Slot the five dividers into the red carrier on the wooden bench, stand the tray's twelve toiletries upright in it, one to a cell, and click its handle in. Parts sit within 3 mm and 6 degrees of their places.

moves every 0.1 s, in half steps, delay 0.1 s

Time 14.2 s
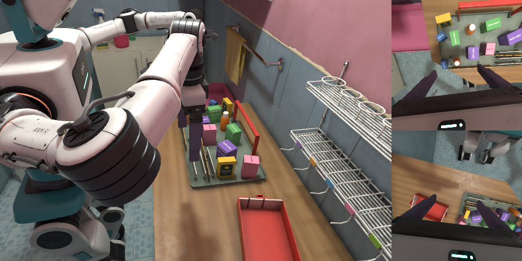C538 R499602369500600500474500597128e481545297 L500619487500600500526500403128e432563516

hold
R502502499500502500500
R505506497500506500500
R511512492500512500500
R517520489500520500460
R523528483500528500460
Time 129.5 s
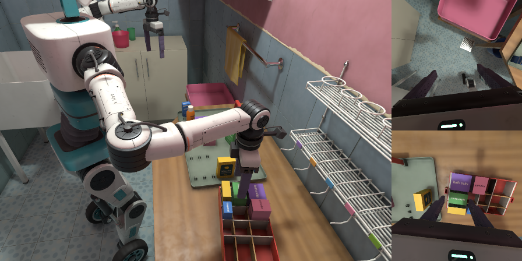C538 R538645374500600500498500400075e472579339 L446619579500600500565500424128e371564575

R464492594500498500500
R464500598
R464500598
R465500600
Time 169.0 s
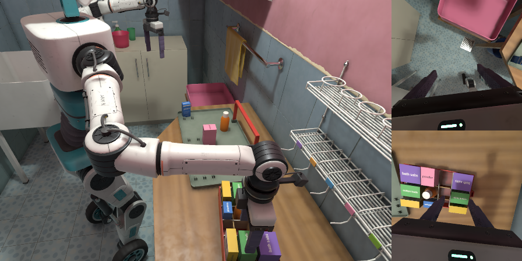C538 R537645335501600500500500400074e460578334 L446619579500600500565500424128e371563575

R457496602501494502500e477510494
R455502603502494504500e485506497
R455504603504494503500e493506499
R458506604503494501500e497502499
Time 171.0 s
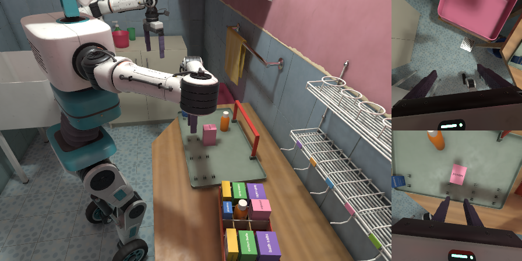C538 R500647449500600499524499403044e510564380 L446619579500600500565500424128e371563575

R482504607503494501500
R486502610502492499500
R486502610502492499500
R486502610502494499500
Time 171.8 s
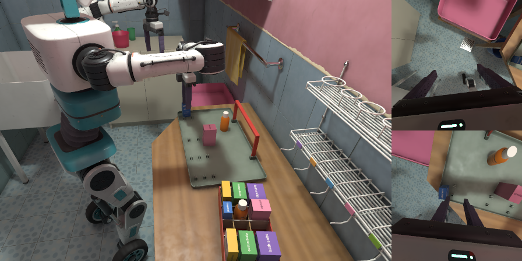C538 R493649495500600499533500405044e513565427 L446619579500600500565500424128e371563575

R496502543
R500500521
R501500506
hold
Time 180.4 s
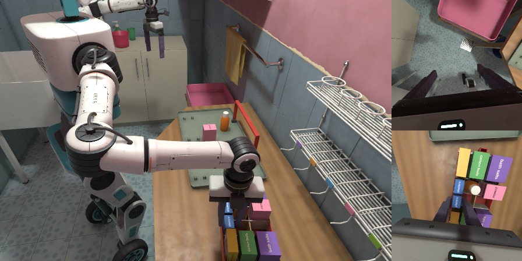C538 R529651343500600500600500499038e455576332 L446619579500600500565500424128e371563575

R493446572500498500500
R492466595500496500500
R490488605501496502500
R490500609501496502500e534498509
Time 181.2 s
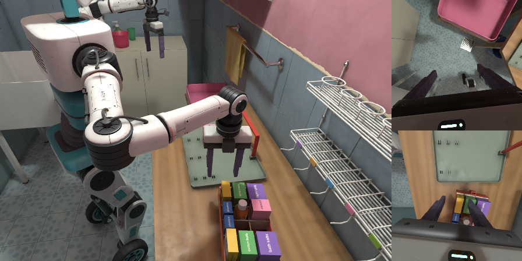C538 R525642383500600500600500503071e469574337 L446619579500600500565500424128e371563575

R490504609502496499500
R490506609503494501500
R490504609
R488504610500496500500
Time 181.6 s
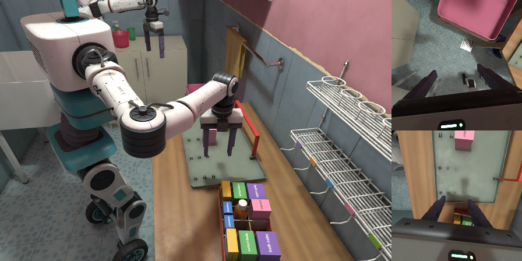C538 R523643407500600500600500507071e485571346 L446619579500600500565500424128e371563575

R488504610502496499500
R490504609502496499500
R491504607502496499500
R492504600502496499500
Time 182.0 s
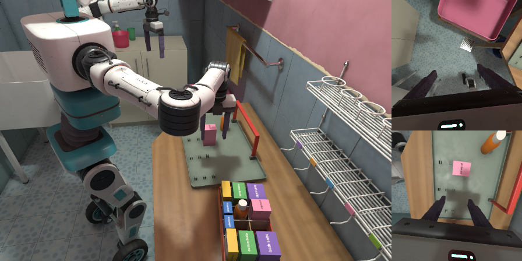C538 R521644431500600499600500509071e501569362 L446619579500600500565500424128e371563575

R491504586503496501500e545490571 Le502500499
R494502565
R497500542502498499500
R498500522
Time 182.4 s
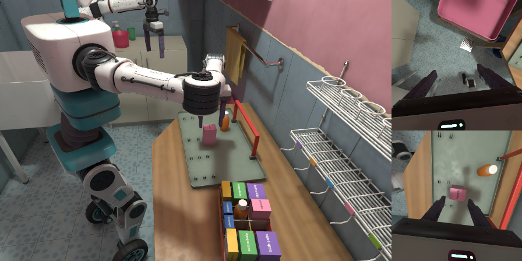C538 R519645448500600500599500512071e508568375 L446619579500600500565500424128e371563575

R499500507
hold
hold
hold
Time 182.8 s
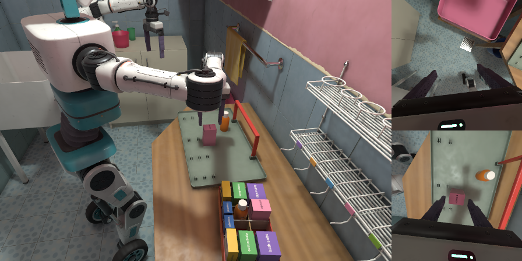C538 R519645450500600500599500512071e508568376 L446619579500600500565500424128e371563575

R500510500
R500520500
R500534500
R500542500
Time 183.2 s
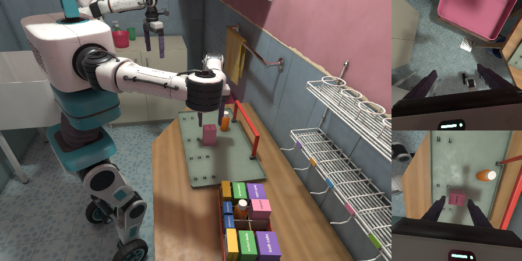C538 R519648450500600500599500512071e509569376 L446619579500600500565500424128e371563575

R502536499
R502524499
R500512500
hold
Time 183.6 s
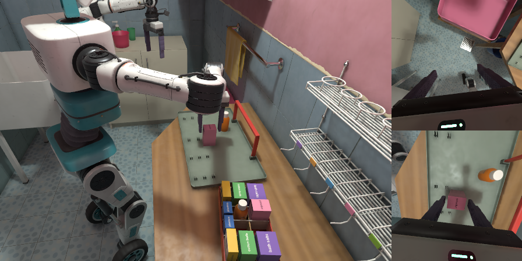C538 R520655449500600500599500512071e509571377 L446619579500600500565500424128e371563575

hold
R500500500500500500477
hold
hold
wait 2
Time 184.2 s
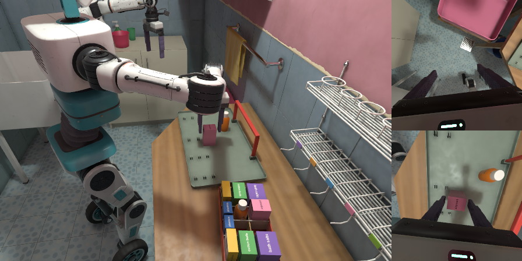C538 R519655449500600500599500512061e509571377 L446619579500600500565500424128e371563575

hold
hold
R500500500500500500495
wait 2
R500490500
R500478500
R501458497
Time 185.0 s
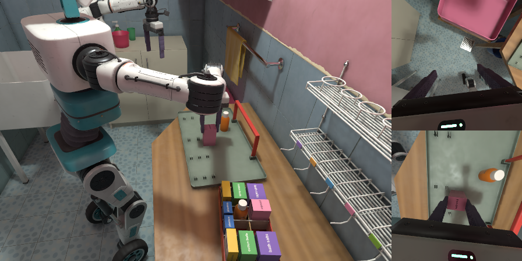C538 R519654449500600500599500512052e509570376 L446619579500600500565500424128e371563575

R503444489
R512442462498502501500
R522450430498504501500
R528460413
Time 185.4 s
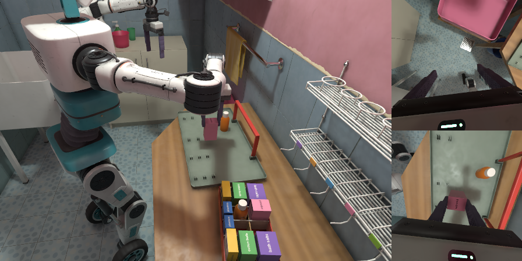C538 R521642444500600500599500511052e504568368 L446619579500600500565500424128e371563575

R531470404500504500500
R532478402
R532482402498504501500
R532484402
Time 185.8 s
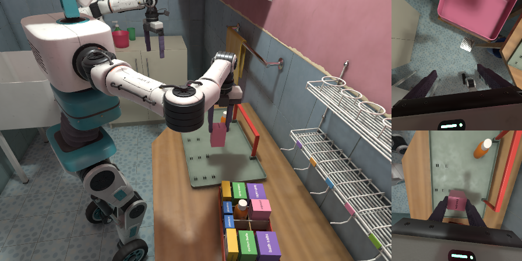C538 R528636423500600501600500509052e493570354 L446619579500600500565500424128e371563575

R532486402499504498500
R532486402499504498500
R532486402498504501500
R532486402498504501500
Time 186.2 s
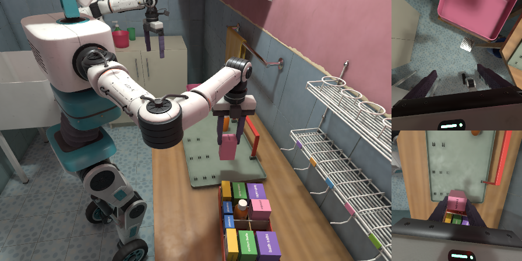C538 R534633401500600501600500506052e483571345 L446619579500600500565500424128e371563575

R532486402e467512481
R531484400499504498500e473514483
R532486402e480508488
R533486401497504499500e490504494
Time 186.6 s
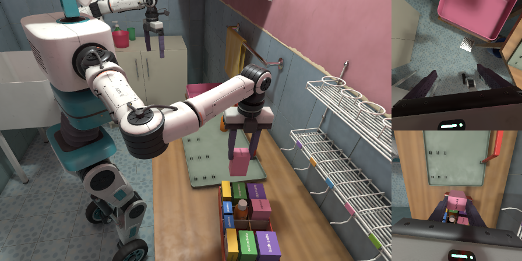C538 R541630379500600501600500503052e477574341 L446619579500600500565500424128e371563575

R533484401497504499500
R532486402497504499500
R530488403
R528492413499504498500
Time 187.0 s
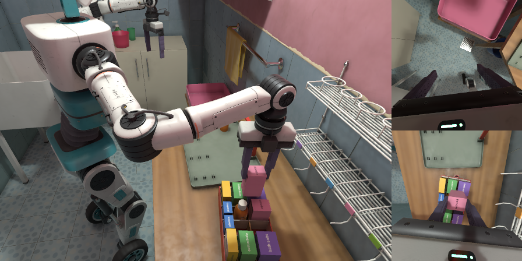C538 R548627358500600501600500501052e477573341 L446619579500600500565500424128e371563575

R527498427
R520506448497502499500
R513512468
R506510486
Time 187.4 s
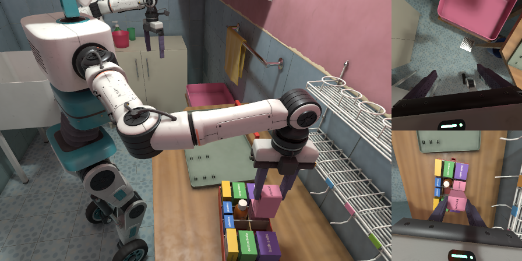C538 R552627343500600500600500499052e479572342 L446619579500600500565500424128e371563575

hold
R501500502
hold
hold
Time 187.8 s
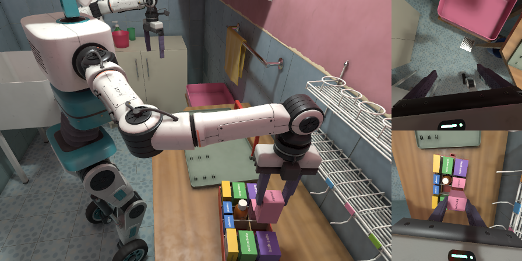C538 R553628342500600500600500499052e479572342 L446619579500600500565500424128e371563575

R501510502
R501522502502500499500
R500540500e495510498
R500558500
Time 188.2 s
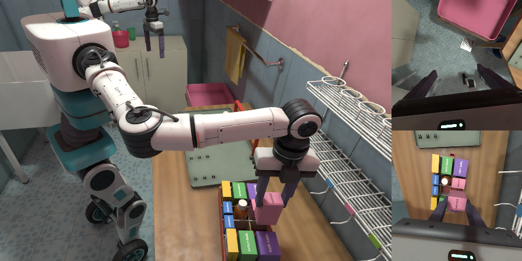C538 R553633342500600500600500499052e478573341 L446619579500600500565500424128e371563575

R500570500
R499574498
R499566498
R500556500
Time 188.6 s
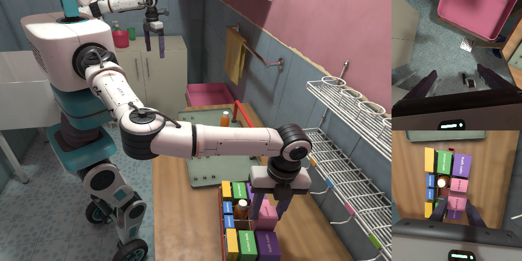C538 R553649342500600500600500499052e478573342 L446619579500600500565500424128e371563575

R500540500
R500524500500500500513
R500510500
hold
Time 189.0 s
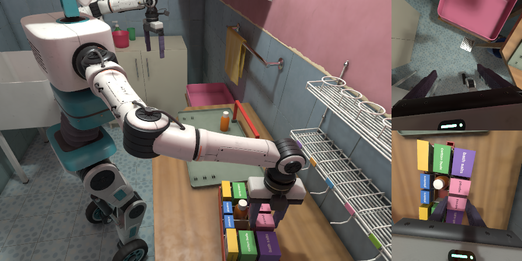C538 R553655342500600500600500499064e479573342 L446619579500600500565500424128e371563575

hold
hold
hold
R500490500
R500476500
